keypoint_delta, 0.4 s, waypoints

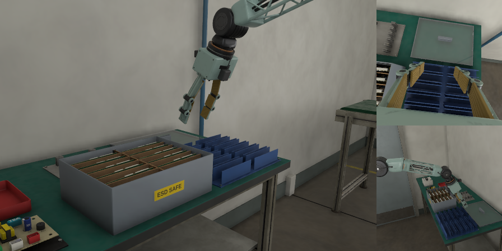R 31 248 1166, -29 91 28, 70 1 72, 99. Base. Camera 1160, 1 24 97, 100 -2 0

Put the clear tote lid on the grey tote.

R504502519498500504499498503 B500500500
